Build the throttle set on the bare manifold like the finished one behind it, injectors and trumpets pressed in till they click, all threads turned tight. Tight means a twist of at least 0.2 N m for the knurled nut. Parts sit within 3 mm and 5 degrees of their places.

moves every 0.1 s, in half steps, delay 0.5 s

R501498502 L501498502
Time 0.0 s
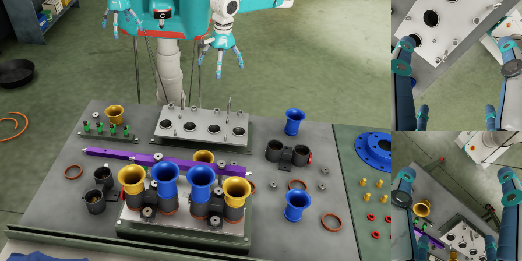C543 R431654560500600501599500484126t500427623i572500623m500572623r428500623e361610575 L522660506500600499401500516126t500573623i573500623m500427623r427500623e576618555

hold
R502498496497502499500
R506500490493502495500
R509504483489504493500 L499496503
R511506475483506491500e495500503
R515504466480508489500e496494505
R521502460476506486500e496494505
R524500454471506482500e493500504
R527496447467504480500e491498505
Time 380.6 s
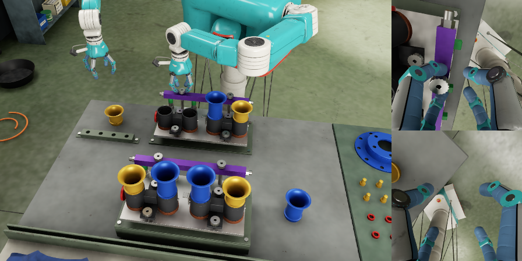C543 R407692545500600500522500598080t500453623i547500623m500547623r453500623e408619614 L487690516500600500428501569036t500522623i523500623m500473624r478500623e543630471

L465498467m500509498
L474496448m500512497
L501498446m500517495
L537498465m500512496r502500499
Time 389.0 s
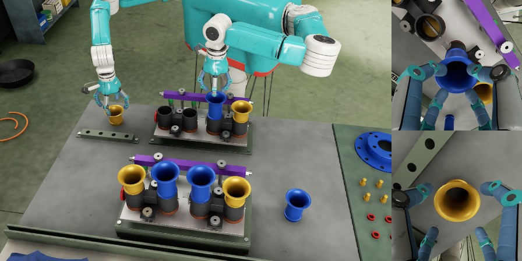C543 R423706506500600500515500599083t500452623i548500623m500548623r452500623e417632575 L521668477499600500509500600040t500527623i526500623m500474623r473500623e592620453

hold
hold
hold
R501508502
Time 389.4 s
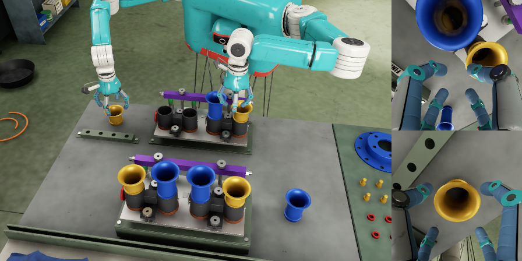C543 R423706506500600500515500599083t500452623i548500623m500548623r452500623e417632575 L533672465500600500509500600040t500527623i526500623m500474623r473500623e606621454

R501522502
R501534502
R501540502t500505500i496500500m500496500r504500500
R501540502i490500500m500490500r510500500
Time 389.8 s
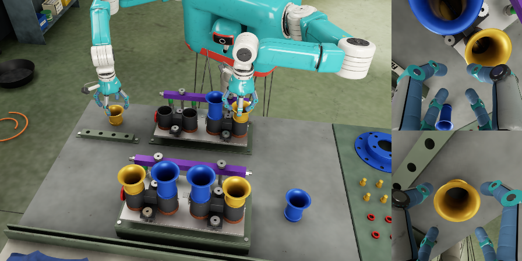C543 R423706506500600500515500599083t500452623i548500623m500548623r452500623e417632575 L535673463500600500509500600040t500527623i526500623m500474623r473500623e607621454

R501536502t500509500i488500500m500491500r512500500
R499526503t500512500i488500500m500488500r512500500
R501518502t500512500i488500500m500488500r512500500
R503508501498500501500t500511500i490500500m500489500r505500500
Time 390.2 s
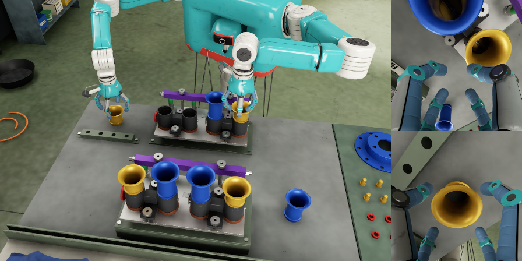C543 R423712506500600500515500599082t500452623i548500623m500548623r452500623e417636574 L535673463500600500509500600040t500527623i526500623m500474623r473500623e607621454

R501500502t500504500i495500500m500495500r505500500
Rt500501500m500499500
Rt500515494i478500491m500478491r524500491
Rt500529485i460500476m500460476r541500475
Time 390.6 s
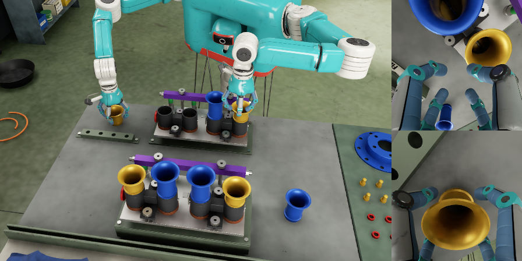C543 R423719506500600500515500599059t500464623i536500623m500537623r464500623e418640573 L535673463500600500509500600040t500527623i526500623m500474623r473500623e607621454

Rt500537476i452500461m500452462r549500461
Rt500536477i453500462m500453463
Rt500535478i453500463r547500463
hold
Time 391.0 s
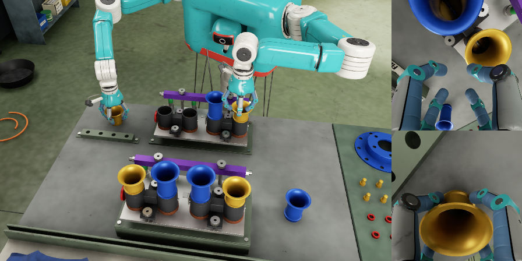C543 R423720506500600500515500599049t500469623i531500624m500531623r469500624e418640573 L535673463500600500509500600040t500527623i526500623m500474623r473500623e607621454

hold
R503482501
R509464499
R522450494e501466495
R537440488
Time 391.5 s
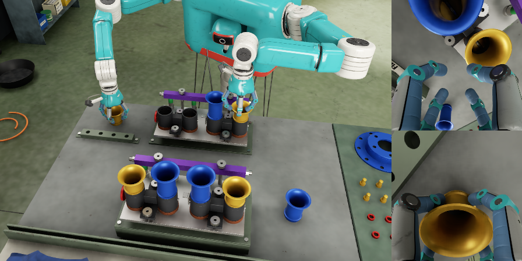C543 R423720506500600500515500599045t500471622i529500622m500529622r471500622e418640573 L535673463500600500509500600040t500527623i526500623m500474623r473500623e607621454

R554436482
R568436477
R572438477
R575436475
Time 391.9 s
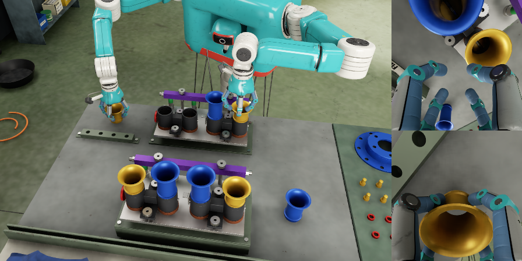C543 R425714505500600500515500599045t500471622i529500622m500529622r471500622e418636573 L535673463500600500509500600040t500527623i526500623m500474623r473500623e607622454

R574438476
R575440475
R579448473
R582458473
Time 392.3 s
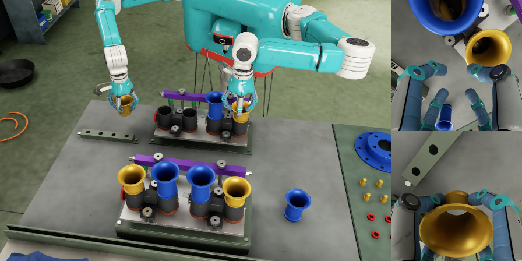C543 R438701500500600499515501599045t500471622i529500622m500529622r471500622e421628568 L535673463500600500509500600040t500527623i526500623m500474623r473500623e607622454

R582476473
R574492476
R558498480
R540500486
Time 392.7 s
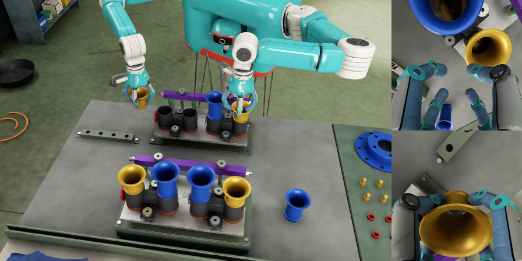C543 R455689494500600500515500599045t500471622i529500622m500529622r471500622e429622560 L535673463500600500509500600040t500527623i526500623m500474623r473500623e607622454

R522498494
hold
R501496502
hold
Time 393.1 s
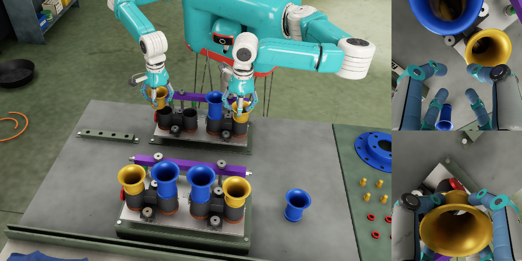C543 R469686489500600500515500599044t500471622i529500622m500529622r471500622e436621554 L535673463500600500509500600040t500527623i526500623m500474623r473500623e607622454

R501498502
R500504500502500499500
R501510497503500498500
R502514499
R501514502
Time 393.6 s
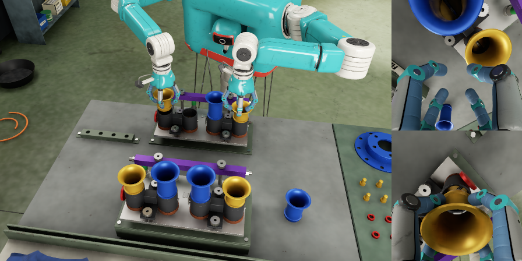C543 R473686488500600500515500599044t500472622i529500622m500529622r471500622e440621551 L535673463500600500509500600040t500527623i526500623m500474623r473500623e607622454

R499514503
R501514502
R501516502
R501516502
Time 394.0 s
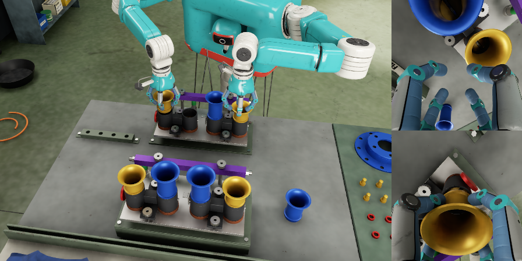C543 R473689487501600501515499599044t500472622i529500622m500529622r471500622e441623550 L535673463500600500509500600040t500527623i526500623m500474623r473500623e607622454

R501524502
R501528502
R501530502
R501528502502500499500
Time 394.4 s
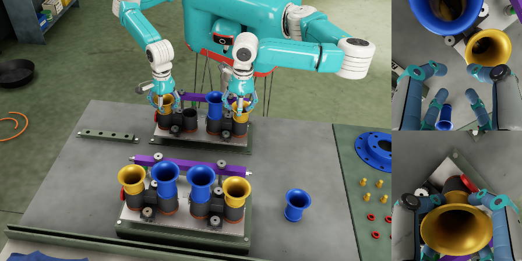C543 R473692487501600501515499599044t500472622i529500622m500529622r471500622e441625550 L535672463500600500509500600040t500527623i526500623m500474623r473500623e607622454

R501518502
R501508502
R501502502
R501494502
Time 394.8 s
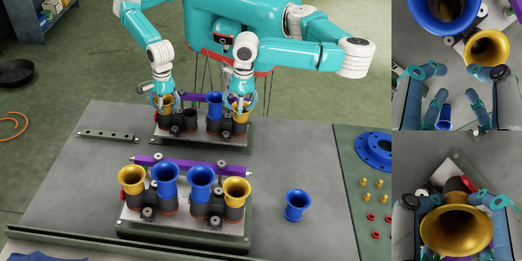C543 R473692487500600500515500599044t500472621i529500622m500529622r471500622e441625550 L535672464500600500509500600040t500527623i526500623m500474623r473500623e607622454

hold
hold
R501494502
hold
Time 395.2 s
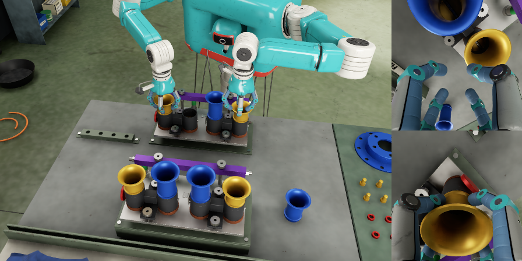C543 R473692487501600501515499599044t500472621i529500622m500529622r471500622e440625550 L535673463500600500509500600040t500527623i526500623m500474623r473500623e607622454

Rt500527486i461500476m500461477r539500476 L502498499t500504500i504500501m500496500r496500500
Rt500510497i484500495m500484495r516500495 L509500488500496500500t500512500i513500501m500487500r488500500
Rt500499500i500500501m500500501r500500501 L518504476500492500500t500520500i521500500m500480500r480500500
Rt500498500i502500500m500502500r499500500 L529508458500490500500i518500500m500482500r482500500
Rt500497499i502500499m500502499r498500499 L538512441500486500500
Rt500497500i503500499m500503499r497500499 L544516428500482500500
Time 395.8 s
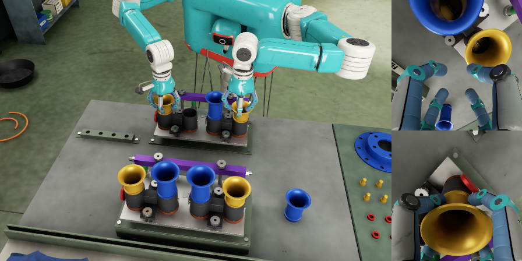C543 R473692487501600501515499599044t500472622i529500622m500529622r471500622e440625550 L535673463500600500509500600041t500528623i527500623m500473623r473500623e607622454

Rt500488501i514500500m500513500r487500500 L549520421499480498500
Rt500486501i515500500m500515500r485500500 L550522418499480498500t500501500
Rt500489501m500512501 L548524419498480501500e528502509
Ri506500500r494500500 L551526420498478501500
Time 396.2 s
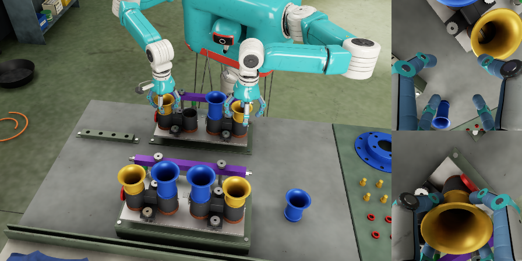C543 R473692487501600501515499599050t500468622i532500623m500532623r468500623e440624550 L541675454500600500501500600079t500547624i546500624m500454624r454500623e613623455

Rt500498500 L549526421500478500500
L549530421500480500500
R500496500t500499500 L549530421499480498500
R501482502 L549532421497478499500
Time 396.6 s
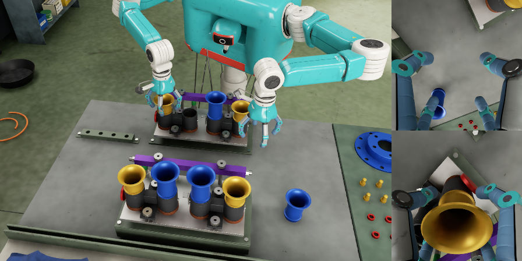C543 R473692487501600501515499599077t500455623i545500623m500545623r455500623e440624550 L551680436500600500485500599083t500548624i548500623m500452623r452500623e621624457

R501462502 L546534424498480501500
R499442503 L542532429500482500500
R497432506 L537530437499482498500
R485442518 L530522452497486499500
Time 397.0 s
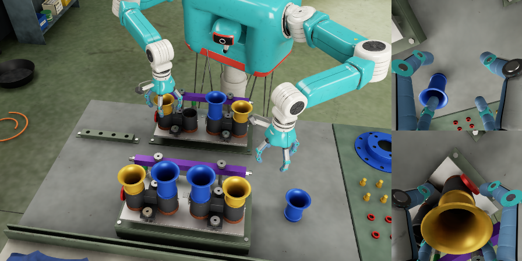C543 R473692487501600501515499599081t500453623i547500623m500547623r453500623e440624550 L562687418500600501469500595083t500548624i548500623m500452623r452500623e622627457

R472460532 L522516466498490501500
R455480549 L512506484
R440498560 L502498496
R433512567
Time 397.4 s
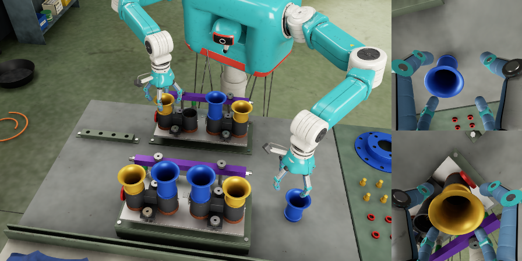C543 R473681488501600501515499599081t500453623i547500623m500547623r453500623e440619551 L571695402500600501456499590083t500548624i548500623m500452623r452500623e619632456

R430522571498500501500 L501496502
R432534570e448504570
R434540566e454510568
R440540560
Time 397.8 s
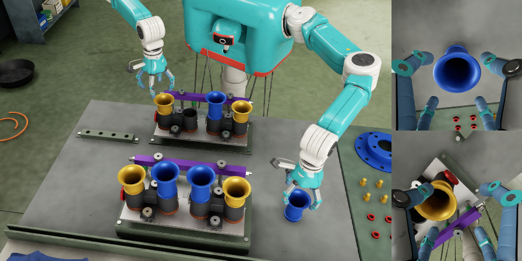C543 R463676497501600501515499599081t500453623i547500623m500547623r453500623e430615561 L574697397500600500452500588083t500548624i548500623m500452623r452500623e617634455

R446540554
R460534542
R473522529
R486510515
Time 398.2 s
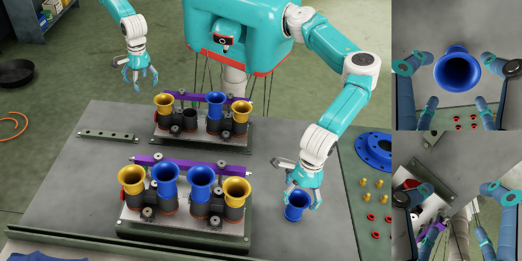C543 R448683512501600500515500599081t500453623i547500623m500547623r453500623e418617577 L574697397500600500452500588083t500548624i548500623m500452623r452500623e617634455

R496502505501500502500
hold
hold
R501496502 L501508502
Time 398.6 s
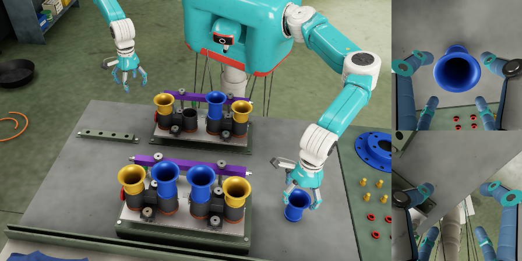C543 R439691521501600500515500599081t500453623i547500623m500547623r453500623e412620587 L574697397500600500452500588083t500548624i548500623m500452623r452500623e617634455

L501522502
L501534502
L503538501499500498500t500496500i496500500m500504500r504500500
L503538501t500493500i494500500m500507500r507500500
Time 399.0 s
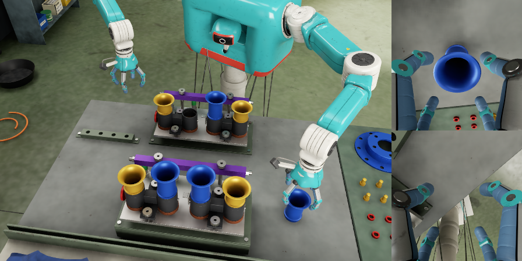C543 R438692522500600500515500599081t500453623i547500623m500547623r453500623e412620587 L574697397500600500452500588083t500548624i548500623m500452623r452500623e617634455

L501534502t500491499i487500499m500514499r514500499
L501526502t500498500i498500500m500502500r502500500
L501516502t500492500i492500500m500507500r507500500
L501508502t500488500i488500500m500511500r511500500
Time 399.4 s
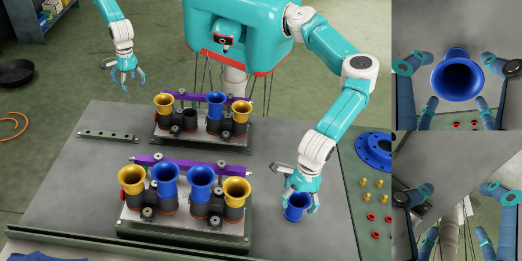C543 R438692522500600500515500599081t500453623i547500623m500547623r453500623e412620587 L574704397500600500452500588082t500547624i547500623m500453623r452500623e616637455

Lt500488500m500512500r512500500
Lt500487497i482500495m500518495r518500495
Lt500476488i466500481m500535481r535500481
Lt500465477i454500464m500547464r546500464
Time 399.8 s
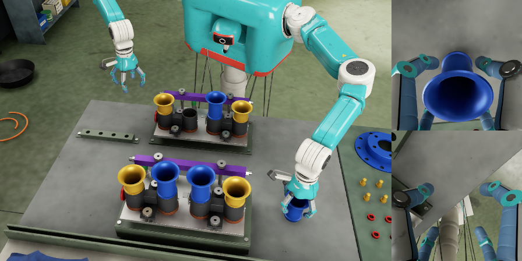C543 R438692522500600500515500599081t500453623i547500623m500547623r453500623e412620587 L574711397501600500452500588066t500540623i539500623m500461623r461500623e615640455

Li454500464r546500464
Lt500466478i455500465r545500465
Lm500546465r545500466
hold
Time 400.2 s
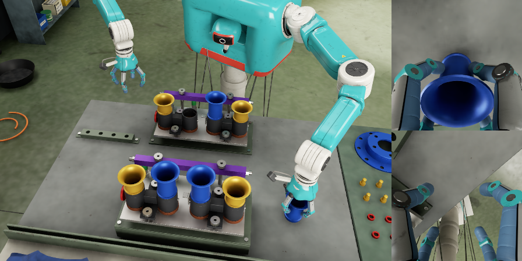C543 R438692522500600500515500599081t500453623i547500623m500547623r453500623e412620587 L574711397501600500452500588045t500529623i529500622m500471623r471500622e615641455

hold
L498478504
L491458505
L478440513
L463426524
L447418533
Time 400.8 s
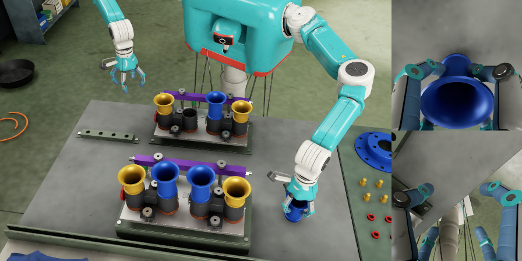C543 R438692522500600500515500599081t500453623i547500623m500547623r453500623e412620587 L574711397501600500452500588044t500528622i528500622m500471622r471500622e615641455

L440418540500502500500
L436418542
L436422544e475464496
L431432552
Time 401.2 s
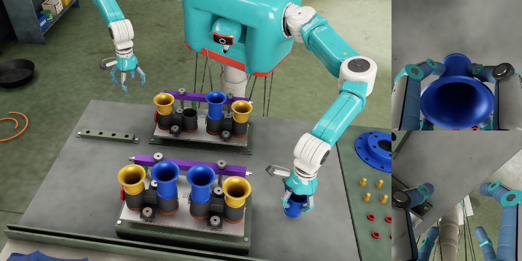C543 R438692522500600500515500599081t500453623i547500623m500547623r453500623e412620587 L571702399501600500452501588044t500528622i528500622m500471622r471500622e616635455

L424444560500502500500
L421460567
L421472571
L423480575
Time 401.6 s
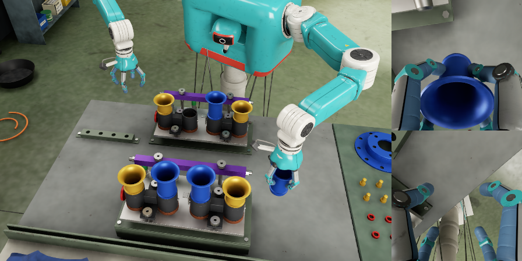C543 R438692522500600500515500599081t500453623i547500623m500547623r453500623e412620587 L557685407501600499453501588044t500528622i528500622m500471622r471500622e612627454

L423482579
L425484583501502502500
L429484585
L433486588
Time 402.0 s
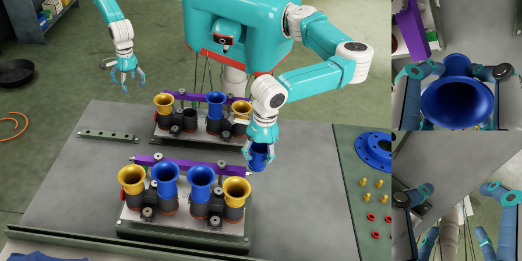C543 R438692522500600500515500599081t500453623i547500623m500547623r453500623e412620587 L540674421501600499453501588044t500528622i528500622m500471622r471500622e604624453

L436486588e443490505
L439488591500502500500e441484509
L442490591e435488512
L444492595e436496514
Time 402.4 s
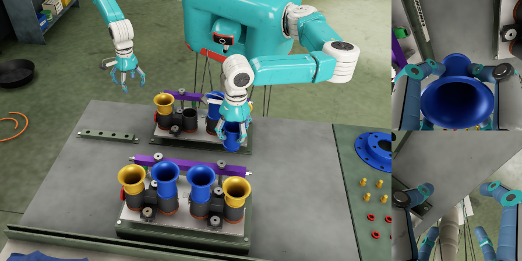C543 R438692522500600500515500599081t500453623i547500623m500547623r453500623e412620587 L523671438500600500454500589044t500528622i528500622m500471622r471500622e593623452

L449500595
L457518585
L466534573
L477538555501502502500
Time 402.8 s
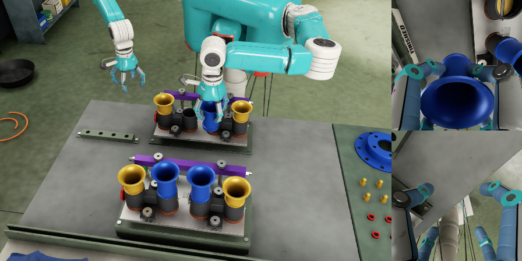C543 R438692522500600500515500599081t500453623i547500623m500547623r453500623e412620587 L509669457500600500455501589044t500528622i528500622m500471622r471500622e579621454

L486532536
L495516519
hold
hold
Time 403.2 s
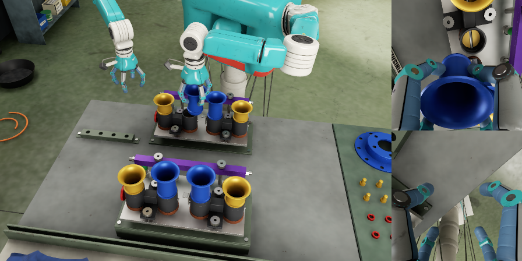C543 R438692522500600500515500599081t500453623i547500623m500547623r453500623e412620587 L498672477501600500455501589044t500528622i528500622m500471622r471500622e567622458

hold
L501500502
L501504502499500498500
L502506503
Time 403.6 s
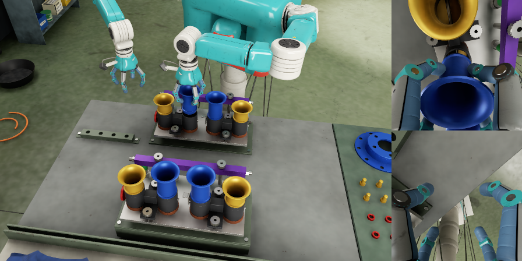C543 R438692522500600500515500599081t500453623i547500623m500547623r453500623e412620587 L495678483500600500456500590044t500528622i528500622m500471622r471500622e563625458

L502504503
L502508503
L502512503
L501514502
L501516502
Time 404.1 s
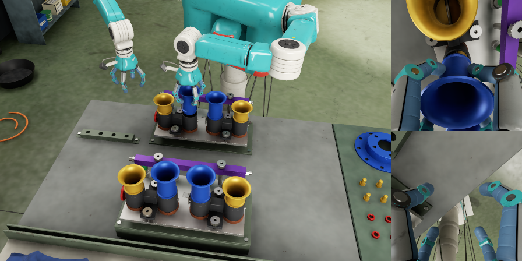C543 R438692522500600500515500599081t500453623i547500623m500547623r453500623e412620587 L495679483501600500456501590044t500528622i528500622m500471622r471500622e563626459

L501516502
L501516502
L501522502
L501528502
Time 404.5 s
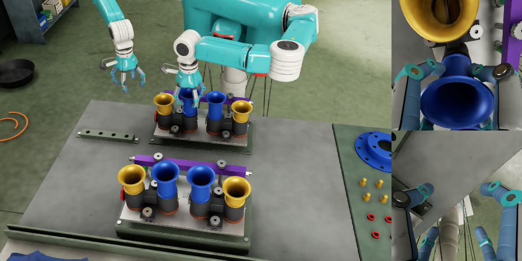C543 R438692522500600500515500599081t500453623i547500623m500547623r453500623e412620587 L495682484501600500456501590044t500528622i528500622m500471622r471500622e563627458

hold
hold
L501516502
L501506502
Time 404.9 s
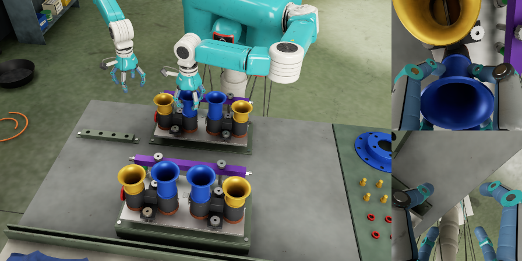C543 R438691522500600500515500599081t500453623i547500623m500547623r453500623e412620587 L495684484500600499456501590044t500528622i528500621m500471622r471500621e563628458

L501500502
L501494502
L501492502
hold
hold
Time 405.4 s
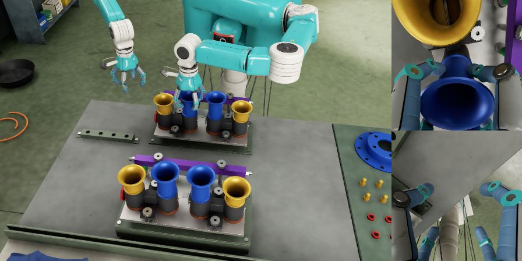C543 R438692522500600500515500599081t500453623i547500623m500547623r453500623e412620587 L495684484500600499456501590044t500528621i528500621m500471622r471500621e563628458

Lt500481492i473500487m500528487r527500487
Lt500500499i499500500m500501500r501500500
L501494502t500501500i501500500m500499500r499500500
Lt500502500i502500500m500498500r498500500
Lt500503500i502500500m500498500r498500500
Lt500508500i508500500m500492500r492500500
Lt500515501i515500500m500485500r485500500
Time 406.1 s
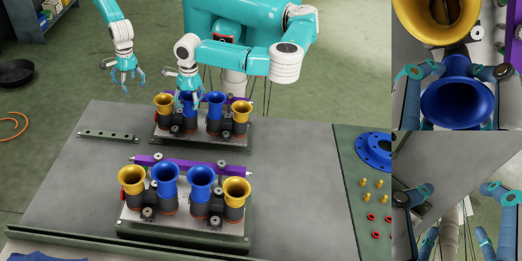C543 R438692522500600500515500599081t500453623i547500623m500547623r453500623e412620587 L495684484501600500456501590045t500529622i529500622m500471622r471500622e563628458

Li514500500
Lt500508501i509500501r491500501
Lm500496500
hold
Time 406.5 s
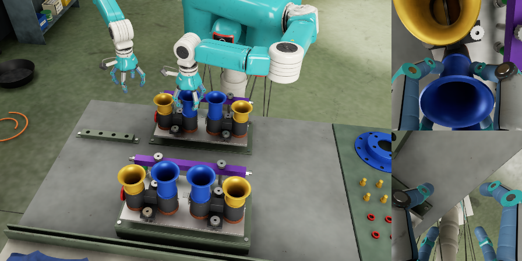C543 R438692522500600500515500599081t500453623i547500623m500547623r453500623e412620587 L495683484501600500456501590052t500532622i532500622m500467623r467500622e563628458

Lt500501500i501500500
L501490502
L501476502
L501458502
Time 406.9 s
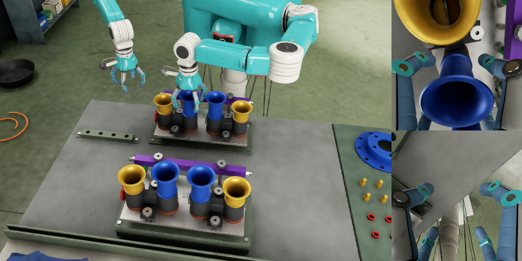C543 R438692522500600500515500599081t500453623i547500623m500547623r453500623e412620587 L495683484501600500456501590080t500547623i547500623m500453623r453500623e563628458

L501442502
L509428499
L520418498
L536418495
L554424494
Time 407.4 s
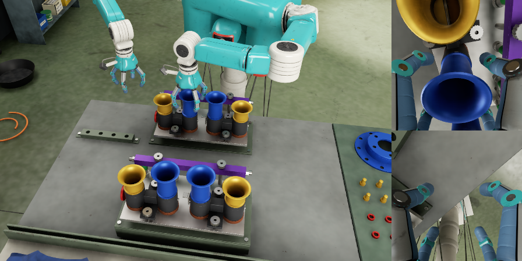C543 R438692522500600500515500599081t500453623i547500623m500547623r453500623e412620587 L495680484501600500456501590081t500547623i547500623m500453623r453500623e563625459

L562434492
L560444493
L550456494500500500500
L537468497
